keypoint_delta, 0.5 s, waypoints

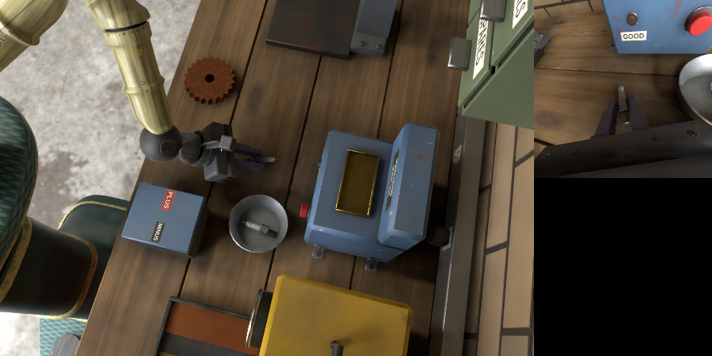R -38 913 352, 75 65 9, 11 0 -99, 22. Camera 938, -1 95 32, 100 2 0

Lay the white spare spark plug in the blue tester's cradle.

R523406476499500493498499537
